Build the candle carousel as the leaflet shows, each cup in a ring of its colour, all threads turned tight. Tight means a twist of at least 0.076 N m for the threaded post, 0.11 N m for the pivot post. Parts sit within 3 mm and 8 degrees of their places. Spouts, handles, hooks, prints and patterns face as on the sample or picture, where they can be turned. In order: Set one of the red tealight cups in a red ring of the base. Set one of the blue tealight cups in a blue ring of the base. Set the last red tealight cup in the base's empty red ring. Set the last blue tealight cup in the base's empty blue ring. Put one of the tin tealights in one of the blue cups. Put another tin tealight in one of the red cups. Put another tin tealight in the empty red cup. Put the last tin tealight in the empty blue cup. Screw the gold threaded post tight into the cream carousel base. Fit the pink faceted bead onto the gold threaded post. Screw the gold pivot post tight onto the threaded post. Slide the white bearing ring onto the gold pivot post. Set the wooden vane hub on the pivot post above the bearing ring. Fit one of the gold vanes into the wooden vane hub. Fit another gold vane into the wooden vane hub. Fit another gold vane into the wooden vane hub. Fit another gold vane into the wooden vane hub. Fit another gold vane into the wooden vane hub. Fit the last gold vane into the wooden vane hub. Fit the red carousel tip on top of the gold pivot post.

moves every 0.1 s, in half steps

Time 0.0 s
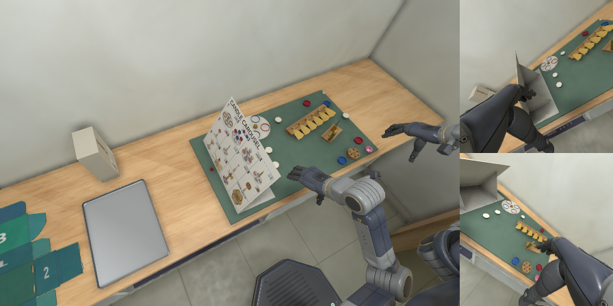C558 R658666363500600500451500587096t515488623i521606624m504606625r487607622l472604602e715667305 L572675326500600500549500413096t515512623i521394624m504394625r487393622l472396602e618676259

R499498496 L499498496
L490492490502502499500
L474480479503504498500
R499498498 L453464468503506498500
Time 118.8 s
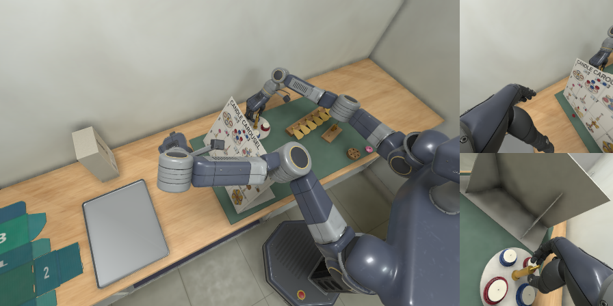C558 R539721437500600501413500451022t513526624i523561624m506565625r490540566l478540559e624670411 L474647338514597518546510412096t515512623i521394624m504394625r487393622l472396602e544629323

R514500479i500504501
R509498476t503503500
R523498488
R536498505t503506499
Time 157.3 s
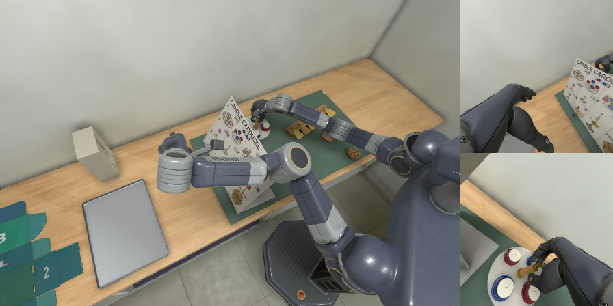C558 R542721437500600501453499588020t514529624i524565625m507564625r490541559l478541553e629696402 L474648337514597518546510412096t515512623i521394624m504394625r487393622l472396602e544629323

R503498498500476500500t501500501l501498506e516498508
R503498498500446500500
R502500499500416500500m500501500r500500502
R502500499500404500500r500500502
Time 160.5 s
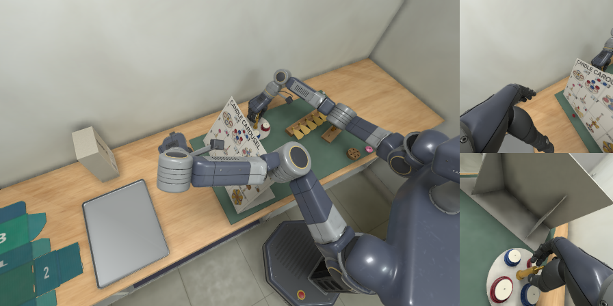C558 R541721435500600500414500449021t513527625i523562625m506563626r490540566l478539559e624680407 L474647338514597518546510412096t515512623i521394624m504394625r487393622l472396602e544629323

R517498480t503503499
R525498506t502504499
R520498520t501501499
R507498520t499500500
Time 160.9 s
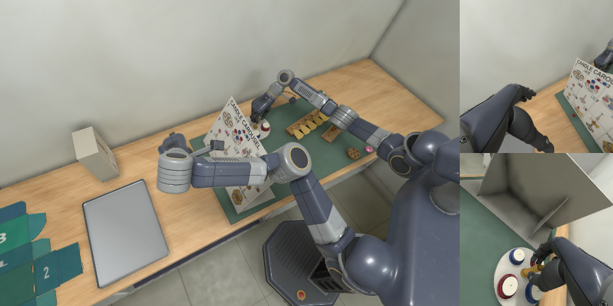C558 R544721435500600500414500449020t516531624i523564625m506567627r490540566l478539559e627683408 L474648337514597518546510412096t515512623i521394624m504394625r487393622l472396602e544629323

R498498527
R492500533m500495498
R497498532
R504500529i499494499
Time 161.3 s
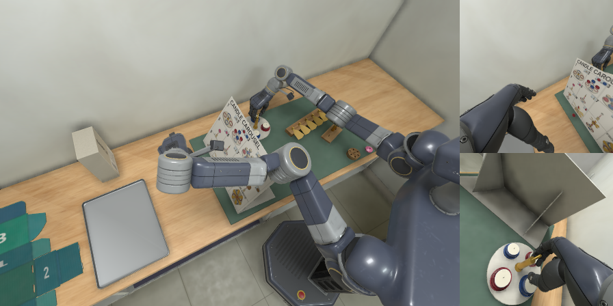C558 R543721442500600500414500449022t515530624i524571627m506563625r490540566l478539559e621676408 L474648337514597518546510412096t515512623i521394624m504394625r487393622l472396602e544629323

R506500521i499490498m500501500
R499500506i499489498
R479498476i499492498
R464496452i500496499
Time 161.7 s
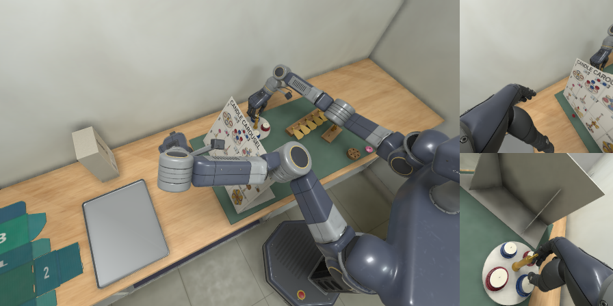C558 R540721441500600500414500449017t515530624i523560624m506564625r490540566l478539559e618674407 L475647338514597518546510412096t515512623i521394624m504394625r487393622l472396602e544629323

R486498461
R517498480i500502501
R524500475t502500500i500504501
R514500465
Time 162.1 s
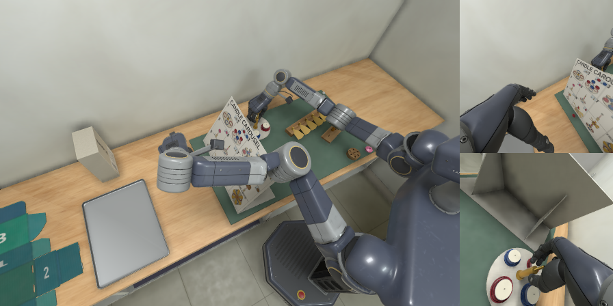C558 R541721435500600500414500449021t513527625i523562625m506564625r490540566l478539559e623681407 L474647338514597518546510412096t515512623i521394624m504394625r487393622l472396602e544629323

R508498487t504503499
R508498517t503505499
R506498521
Rt499501500
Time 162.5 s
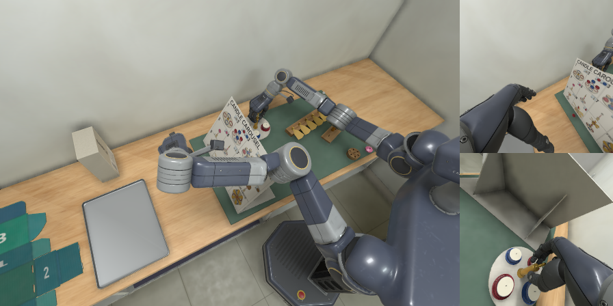C558 R542721437500600500414500449017t517531624i523563625m506564625r490540566l478539559e624681407 L474648337514597518546510412096t515512623i521394624m504394625r487393622l472396602e544629323

Rt499499500
hold
hold
hold
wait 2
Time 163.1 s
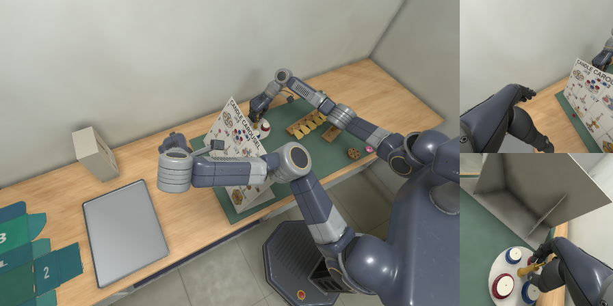C558 R542721437500600500414500449018t516530624i523563625m506564625r490540566l478539559e624680407 L474647337514597518546510412096t515512623i521394624m504394625r487393622l472396602e544629323

R513498488t499502500i500499500m500498500
R521496484t500503499i500498499m500498499
R509498508t500502500i500499500m501500500
R496500535t500503500i500498500m500496499
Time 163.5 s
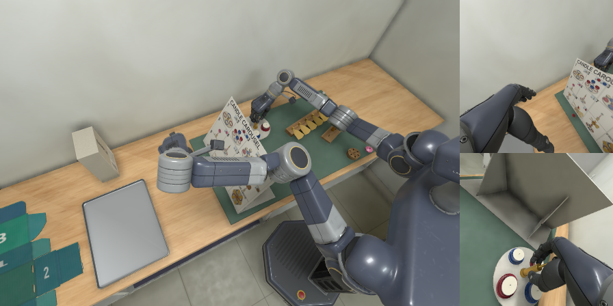C558 R544721436500600500414500449017t515532623i523562625m507567626r490540566l478539559e626682408 L474647337514597518546510412096t515512623i521394624m504394625r487393622l472396602e544629323

R497498540t501509498i499496499m499491497r500501498l501500498
R502498536t501514495i498489496m499490496r500500497
R503500528t499497501i498492499m500500501r500500501l500500501
R500500513502500499500i499491498
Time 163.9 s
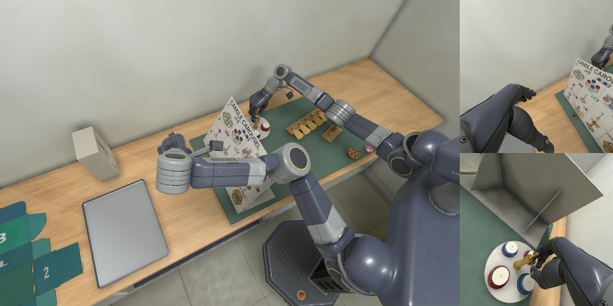C558 R542721443500600500414500449004t516542621i524563625m506557623r490540564l479539558e619674407 L474648337514597518546510412096t515512623i521394624m504394625r487393622l472396602e543629323

R480498480i500495499r500500502
R465498454t500496501i500499500
R486498458i500501501m500501500e513522500
R518498474i500502501
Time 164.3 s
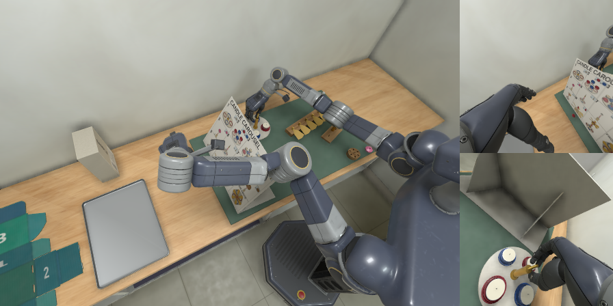C558 R538721438500600501414500449014t513531624i523560625m506561626r490540566l478539560e619676406 L474648337514597518546510412096t515512623i521394624m504394625r487393622l472396602e544629323

R524500472
R515500464t504501500
R519498478t506505500
R525498504t504507499
